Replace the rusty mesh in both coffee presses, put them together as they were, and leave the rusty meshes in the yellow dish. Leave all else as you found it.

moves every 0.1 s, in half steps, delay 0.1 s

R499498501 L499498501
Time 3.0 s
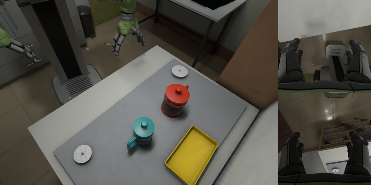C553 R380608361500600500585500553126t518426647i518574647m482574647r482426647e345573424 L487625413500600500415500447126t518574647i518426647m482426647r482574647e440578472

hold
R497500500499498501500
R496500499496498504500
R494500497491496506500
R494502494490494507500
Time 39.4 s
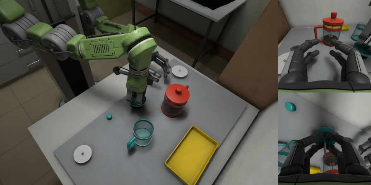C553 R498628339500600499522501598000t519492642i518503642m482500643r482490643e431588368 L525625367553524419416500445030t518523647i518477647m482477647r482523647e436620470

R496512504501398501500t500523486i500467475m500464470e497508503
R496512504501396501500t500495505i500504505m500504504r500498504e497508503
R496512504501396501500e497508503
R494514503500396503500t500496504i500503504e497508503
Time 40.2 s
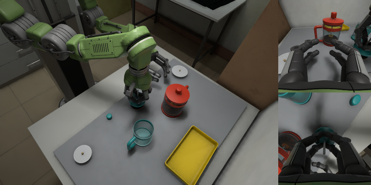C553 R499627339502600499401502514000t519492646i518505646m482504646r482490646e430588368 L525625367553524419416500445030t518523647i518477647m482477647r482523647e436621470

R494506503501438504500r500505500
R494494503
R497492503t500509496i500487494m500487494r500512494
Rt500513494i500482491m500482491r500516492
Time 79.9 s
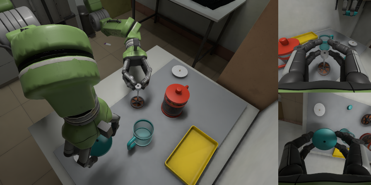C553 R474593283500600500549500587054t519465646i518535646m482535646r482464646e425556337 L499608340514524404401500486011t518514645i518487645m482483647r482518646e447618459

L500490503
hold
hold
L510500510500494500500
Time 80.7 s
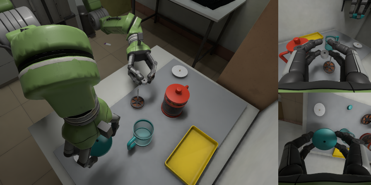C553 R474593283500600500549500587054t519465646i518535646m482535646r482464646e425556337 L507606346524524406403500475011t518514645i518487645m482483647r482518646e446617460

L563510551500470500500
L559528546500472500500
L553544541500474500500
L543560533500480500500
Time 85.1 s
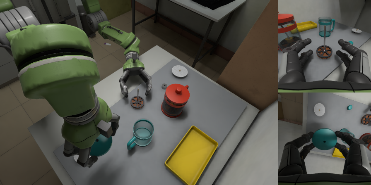C553 R474593283500600500549500587055t518465646i518535646m482535646r482464646e425556337 L498630346514524404401500486071t518544646i518456647m482457647r482543647e441624466

L500512480t500499500i500502500m500501500r500499500
L502512479
L500512483
L499510490
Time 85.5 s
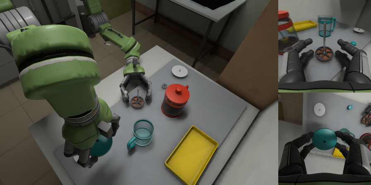C553 R474593283500600500549500587055t518465646i518535646m482535646r482464646e425556337 L499633342514524404401500486067t518542646i518459647m482459647r482541647e443624464

L499506499i500499500
hold
hold
L499500501
Lt500497500i500503500m500503500r500497500
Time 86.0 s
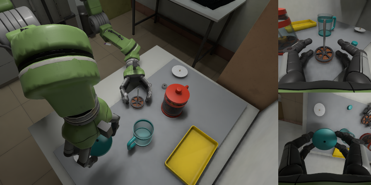C553 R474593283500600500549500587055t518465646i518535646m482535646r482464646e425556337 L499634341514524404401500486068t518542646i518458647m482458647r482542647e444625463

L499498499t500495500i500505500m500505500r500495500
L500498497t500495500
Lt500495500i500505500m500505500r500495500
Lt500498500
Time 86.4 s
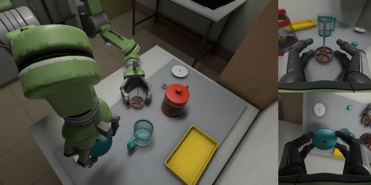C553 R474593283500600500549500587055t518465646i518535646m482535646r482464646e425556337 L499634340514524404401500486060t518538646i518462647m482462647r482538647e444625462

Lt500496499i500506499m500506499r500494499
Lt500499500i500502500m500502500r500498500
Lt500497500i500505499m500506499r500495499
Lt500500501i500499500m500501500r500499500
hold
Lt500501500
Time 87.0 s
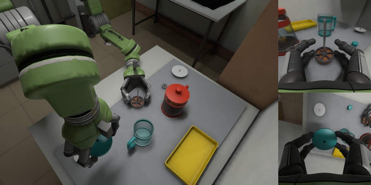C553 R474593283500600500549500587055t518465646i518535646m482535646r482464646e425556337 L499635340514524404401500486052t518534647i518467646m482464647r482535646e444625462

Lm500502500
Lr500498501
Lr500498500
Lm500503499r500497500
hold
L499498501
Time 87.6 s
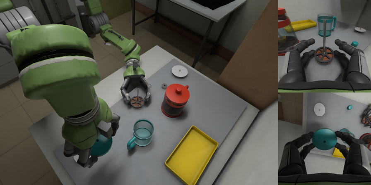C553 R474593283500600500549500587055t518465646i518535646m482535646r482464646e425556337 L499635340514524404401500486052t518534646i518466646m482465647r482535647e444625462

L499492501m500503500
L497484503
L497476503m500504500
L499470501r500497499
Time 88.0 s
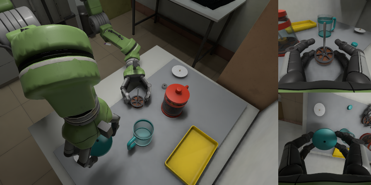C553 R474593283500600500549500587055t518465646i518535646m482535646r482464646e425556337 L499633340514524404401500486052t518534646i518466646m482465647r482535647e444624462

L499456501r500496499
L499448501
L499442501
L499442501
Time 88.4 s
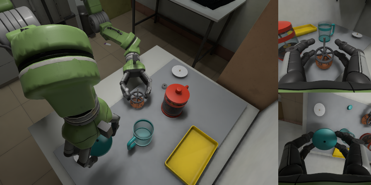C553 R474593283500600500549500587055t518465646i518535646m482535646r482464646e425556337 L499624340514524404401500486052t518534646i518466646m482465647r482535647e445622462

L499442501m500504500
Ri499488499m499488498 L500444503r500496500
L500452503
L499462501m500505499
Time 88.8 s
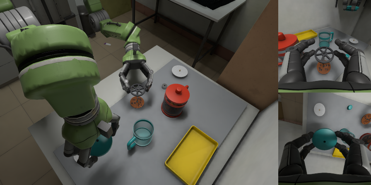C553 R474593283500600500549500587055t518465646i518535647m482535646r482464646e425556337 L499611340514524404401500486052t518534646i518466646m482465647r482535647e446619459

L499478501
Lr500495499
hold
hold
L510500510500494500500
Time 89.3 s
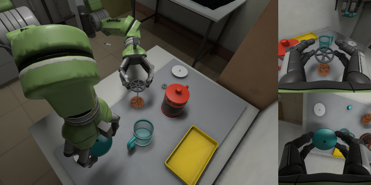C553 R474593283500600500549500587055t518465646i518535647m482535646r482464646e425556337 L499607340514524404401500486052t518534646i518466646m482465647r482535647e447618459

L522500520500488500500
L539498535499482499500r500495499
L552500545499476499500
L559502549500472500500m500505499r500494499
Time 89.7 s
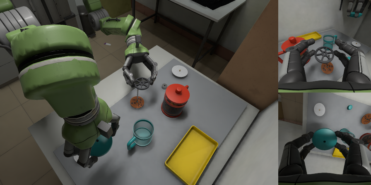C553 R474593283500600500549500587055t518465646i518535647m482535646r482464646e425556337 L504607344521524405402500478052t518534646i518466646m482465647r482535647e445618461

L560508551500470500500
L559520546500472500500
L554536542500474500500
L545552535500478500500
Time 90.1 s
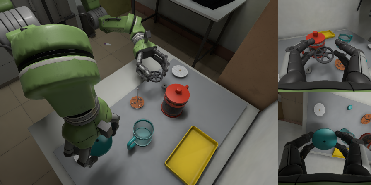C553 R474593283500600500549500587055t518465646i518535647m482535646r482464646e425556337 L520611356542524413410500456052t518534646i518466646m482465646r482535646e442619465

L536562529500482500500m500506499
L529564525500486500500r500494500
L524560522499488499500m500506500
L518550516499490499500
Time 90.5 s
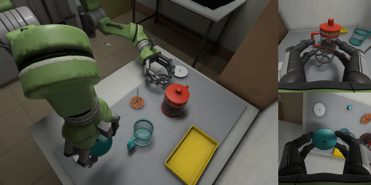C553 R474593283500600500549500587055t518465646i518535647m482535646r482464646e425556337 L528624362553524419416500446052t518534646i518466646m482465646r482535647e440621467

L510540510500494500500
L503528506
L500520503
L499510501m500506499
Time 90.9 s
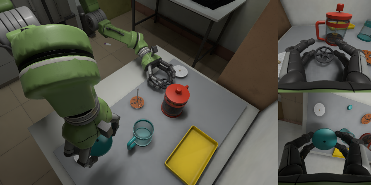C553 R474593283500600500549500587055t518465646i518535647m482535646r482464646e425556337 L530632364556524421418500443052t518534646i518466646m482465647r482535647e439623467

L499502501
Lr500494499
Rt500507499i499488498m499488498r499513498
Lt500503500i500497500m500503499r500496499
Lt500507500i500492500m500498499r500502499
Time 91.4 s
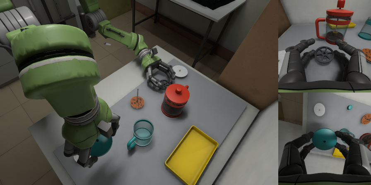C553 R474593283500600500549500587055t518465646i518535647m482535646r482464646e425556337 L530633363556524421418500443053t518535646i518466646m482465647r482535647e439623467

Ri499488498m499488498r499513498 Lm500497499r500503499
Ri499488498m499488498r499513499 Lm500496499r500504499
Ri499488498m499488498r499513499 Lm500496500r500504500
Ri499488498m499488498r499513498 Lm500496500r500504500
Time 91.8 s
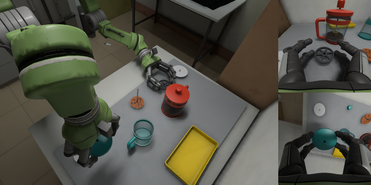C553 R474593283500600500549500587055t519465646i518535647m482535646r482464647e425556337 L530633363556524421418500443066t518541646i518459646m482462646r482538646e439623467

Ri499488498m499488498r499513498 Lm500497501r500503501
Ri499488498m499488498r499513498
Ri499488498m499488498r499513498
Ri499488498m499488498r499513498
Ri499488498m499488498r499513498
Ri499488498m499488498r499513498 L499496501t500502500i500498500m500498500r500502500
Ri499488498m499488498r499513498 L499482501
Ri499488498m499488498r499513498 L497468500t500502500
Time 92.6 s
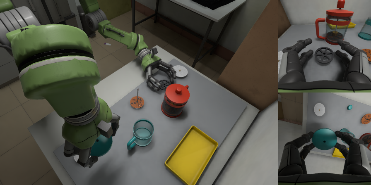C553 R474593283500600500549500587055t519465646i518535647m482535646r482464647e425556337 L530633363556524421418500443068t518542646i518458646m482458647r482542647e439623467

Ri499488498m499488498r499513498 L484462498504506501500
Ri499488498m499488498r499513498 L469464494508512506500
Ri499488498m499488498r499513498 L449476485513518507500
Ri499488498m499488498r499513498 L432492479518524510500
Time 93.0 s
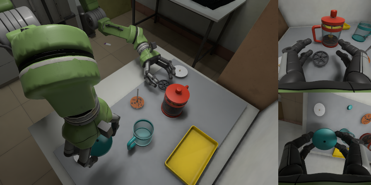C553 R474593283500600500549500587055t519465646i518535647m482535646r482464647e425556337 L525625362550529418415500447070t518543646i518457646m482457647r482543647e440621467

Ri499488498m499488498r499513498 L423502477521528510500
Ri499488498m499488498r499513498 L420502477521530510500
Ri499488498m499488498r499513498 L421502476522530509500
Ri499488498m499488498r499513498 L427506473522530509500
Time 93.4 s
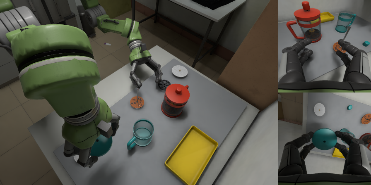C553 R474593283500600500549500587055t519465646i518535647m482535646r482464647e425556337 L508626357531545416406501466070t518543646i518457646m482457647r482543647e440617467

Rt500507499i498488498m499488498r499513498 L446514461525526509500
Ri498488498m499488498r498513498 L468518450530522508500
Ri498488498m498488498r498513498 L490516455525516506500
Ri498488498m498488498r498513498 L502514468517510503500
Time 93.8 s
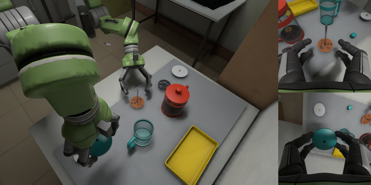C553 R474593283500600500549500587055t519465646i518535647m482535646r482464647e425556337 L498630348513562423401500483070t518543646i518457646m482457647r482543647e447614459

Ri498488498m498488498r498513498 L502506484510504502500
Ri498488498m498488498r498513498 L499498499
Ri498488498m498488498r498513498
Ri498488498m498488498r498513498
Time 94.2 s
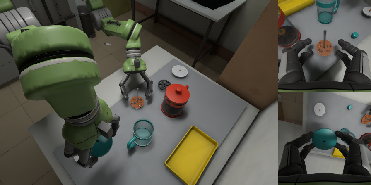C553 R474593283500600500549500587055t519465646i518535647m482535646r482464647e425556337 L498632345511567427401500486070t518543646i518457646m482457647r482543647e451612452

Ri498488498m498488498r498513498 L500500500t500499500i500501500m500501500r500499500
Ri498488498m498488498r498513498 L502508490
Ri498488498m498488498r498513498 L502514479
Ri498488498m498488498r498513498 L502516479
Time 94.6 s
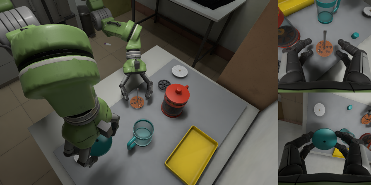C553 R474593283500600500549500587055t519465646i518535647m482535646r482464647e425556337 L499633343511567427401500486069t518543646i518457646m482457647r482543647e451612452

Ri498488498m498488498r498513498 L500516486
Ri498488498m498488498r498513498 L500508494
Ri498488498m498488498r498513498 Le504522496
Ri498488498m498488498r498513498
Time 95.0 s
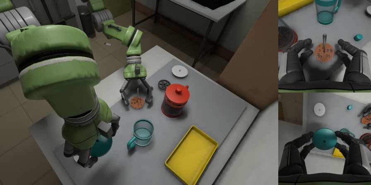C553 R474593283500600500549500587055t519465646i518535647m482535646r482464647e425556337 L499636340511567427401500486069t518543646i518458646m482457647r482543647e452613449

Ri498488498m498488498r498513498 L499498501
Ri498488498m498488498r498513498 Lt500497500i500503500m500503500r500497500
Ri498488498m498488498r498513498 L499500499t500495500i500505500m500505500r500495500
Ri498488498m498488498r498513498 L500500497t500495500i500505500m500505500
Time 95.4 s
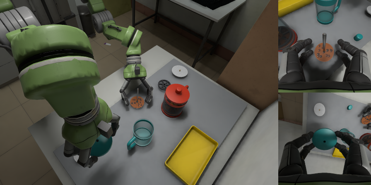C553 R474593283500600500549500587055t519465646i518535647m482535646r482464647e425556337 L499636340511567427401500486064t518540647i518460646m482459647r482540647e452614449

Ri498488498m498488498r498513498 Lt500496500i500504500m500505500r500495500
Ri498488498m498488498r498513498 L499498501t500499500i500502500m500502500r500498500
Ri498488498m498488498r498513498 Lt500499500i500502500m500502500r500498500
Ri498488498m498488498r498513498 Lt500499500i500502500r500498500
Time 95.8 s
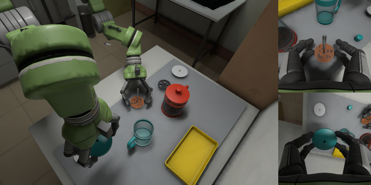C553 R474593283500600500549500587055t519465646i518535647m482535646r482464647e425556337 L499636339511567427401500486058t518537647i518463646m482463647r482537647e453614449

Ri498488498m498488498r498513498
Ri498488498m498488498r498513498 Li500501500r500499500
Ri498488498m498488498r498513498
Ri498488498m498488498r498513498
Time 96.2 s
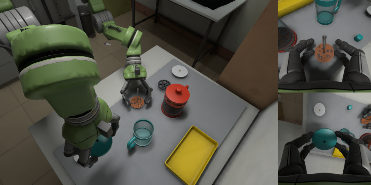C553 R474593283500600500549500587055t519465646i518535647m482535646r482464647e425556337 L499636339511567427401500486056t518536647i518465646m482463647r482536647e453614449

Ri498488498m498488498r498513498 Lm500502500
Ri498488498m498488498r498513498
Ri498488498m498488498r498513498
Ri498488498m498488498r498513498
Ri498488498m498488498r498513498
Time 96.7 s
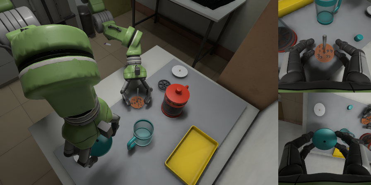C553 R474593283500600500549500587055t519465646i518535647m482535646r482464647e425556337 L499636339511567427401500486056t518536647i518465646m482464647r482536647e453614449

Ri498488498m498488498r498513498 L500492503
Ri498488498m498488498r498513498 L500482503m500502499
Ri498488498m498488498r498513498 L499474501
Ri498488498m498488498r498513498 L499468501r500499499
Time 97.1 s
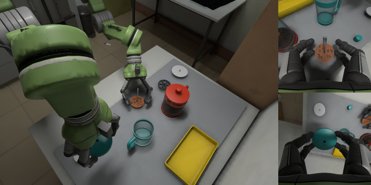C553 R474593283500600500549500587055t519465646i518535647m482535646r482464647e425556337 L499633339511567427401500486056t518536647i518465646m482464646r482536647e453613448

Ri498488498m498488498r498513498 L499458501
Ri498488498m498488498r498513498 L500446503m500501500
Ri498488498m498488498r498513498 L499444504
Ri498488498m498488498r498513498 L497444503
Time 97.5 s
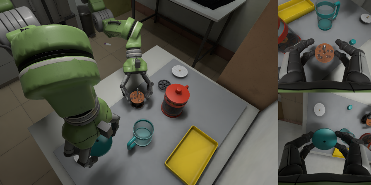C553 R474593283500600500549500587055t519465646i518535647m482535646r482464647e425556337 L499624339511567427401500486056t518536647i518465646m482464646r482536646e454610446

Ri498488498m498488498r498513498 L499444501r500499500
Ri498488498m498488498r498513498 L499442501
Ri498488498m498488498r498513498 L499444501
Ri498488498m498488498r498513498 L500446500
